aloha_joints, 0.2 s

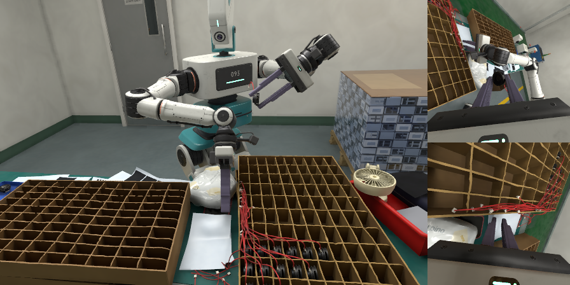R joints 91 55 -97 94 -124 79 -6, 603 -401 65, 43 -36 -83, 64 -52 56, 16. L joints 92 -13 -39 32 -78 95 11, 493 -185 313, -35 -77 -54, -47 -36 81, 35. Torso joints 234. Camera 1130 -766 554, -77 49 -41, 56 83 -6
[1.604, -0.223, -0.687, 0.565, -1.370, 1.666, 0.200, 0.28, 1.590, 0.952, -1.689, 1.633, -2.161, 1.371, -0.111, 0.12, 0.234]

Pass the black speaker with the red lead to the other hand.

[1.603, -0.223, -0.687, 0.565, -1.370, 1.666, 0.201, 0.23, 1.617, 1.000, -1.676, 1.683, -2.144, 1.401, -0.131, 0.12, 0.234]
